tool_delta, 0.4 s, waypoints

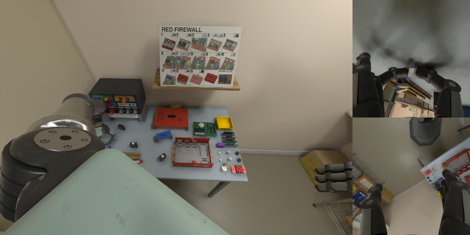R 410 327 45, 0 100 0, -83 0 56, 126, tips 0 -75 145, 23 74 147, 0 74 147, -23 74 147. L -464 789 425, 18 88 -44, 68 21 70, 13, tips 0 17 128, 23 -90 139, 0 -13 131, -23 -89 139. Base. Camera 1656, 0 76 64, 100 0 0

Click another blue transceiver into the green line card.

R500500500 L498508494500500500515t500506501i500487491m500491500r500487491 B500500500
